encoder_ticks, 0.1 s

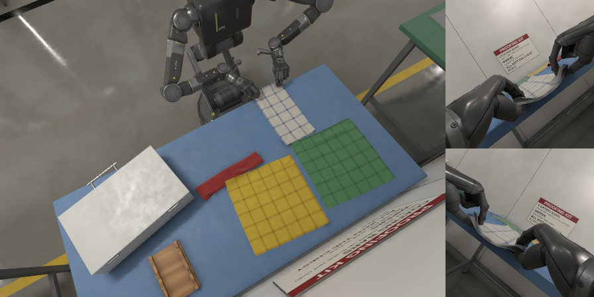R joints 45 39 -97 127 -45 -70 96, 388 -14 864, 64 31 -70, 67 22 71, 0, tips 16 43 121, 23 58 124, 6 58 124, -10 43 57, -22 42 51. L joints 65 58 -120 131 -54 -66 119, 387 126 864, 64 -32 -70, -67 22 -71, 4, tips 15 -37 124, 23 -55 125, 6 -57 125, -10 -40 66, -21 -39 59. Torso joints 288. Base. Camera 1018 -484 2019, -36 13 -92, 48 87 -6
2558,2488,948,3491,1532,1252,3145,0,16,43,121,23,58,124,6,58,124,-10,43,57,-22,42,51,2787,2703,677,3538,1435,1296,3399,4,15,-37,124,23,-55,125,6,-57,125,-10,-40,66,-21,-39,59,288,0,0,2048

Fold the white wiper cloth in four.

2558,2490,949,3495,1533,1251,3143,0,16,46,121,23,56,124,6,56,124,-10,42,57,-22,42,51,2788,2705,678,3540,1437,1297,3398,0,15,-38,125,23,-51,125,6,-53,125,-10,-40,67,-21,-39,60,288,0,0,2048
